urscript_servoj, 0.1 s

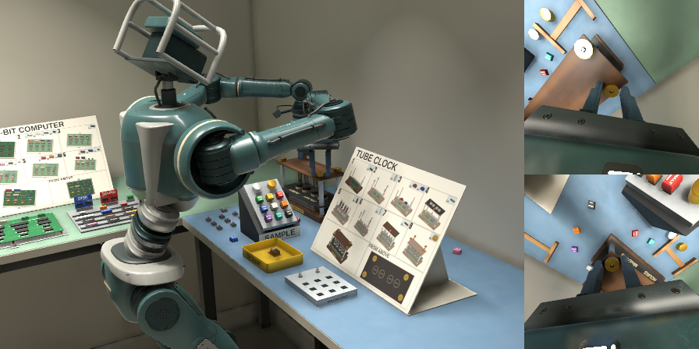R joints 101 9 -96 80 -79 88 18, 477 14 955, 0 0 -100, -79 62 0, 32. L joints 104 36 -105 78 102 -87 -17, 548 223 954, 0 1 -100, 83 56 0, 32. Torso joints 341. Base. Camera -531 -1579 1512, 44 85 -28, 88 -47 -5
servoj([1.7558, 0.1643, -1.6752, 1.3932, -1.3779, 1.5327, 0.3112]) # right
rq_move(180) # right
servoj([1.8222, 0.6346, -1.8306, 1.3555, 1.7871, -1.5149, -0.2920]) # left
rq_move(180) # left
set_torso([0.341])
set_base([0.000, 0.000, 0.0000])

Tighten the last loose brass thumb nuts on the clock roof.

servoj([1.7361, 0.1668, -1.6469, 1.3951, -1.4024, 1.5531, -0.1811]) # right
servoj([1.8321, 0.6317, -1.8433, 1.3523, 1.7998, -1.5122, 0.2015]) # left
set_base([0.000, 0.000, 0.0001])
